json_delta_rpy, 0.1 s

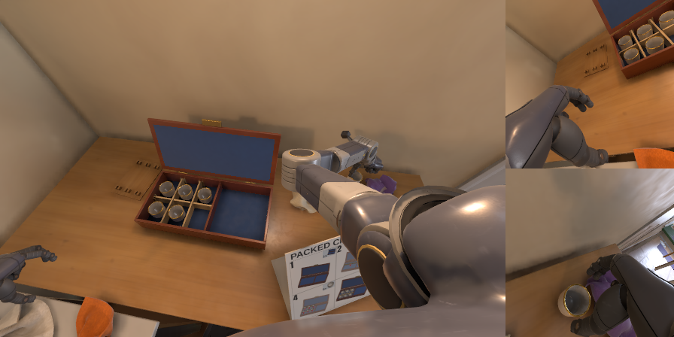R 425 -622 870, 0 0 -100, 7 -100 0, 77, tips 15 1 124, 24 93 126, 6 93 126, -10 41 66, -22 39 60. L 346 452 1002, 0 0 -100, -98 20 0, 72, tips 15 -3 124, 24 -90 126, 7 -91 125, -10 -40 66, -21 -39 59. Base. Head -19 53. Camera 103 -23 1553, 57 -19 -80, -32 -95 0

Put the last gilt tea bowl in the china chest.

{"right": {"position": {"x": 0.0, "y": 0.0, "z": -1.0}, "rotation": {"roll": 0.0, "pitch": 0.0, "yaw": 1.0}, "grip": 0.80}}
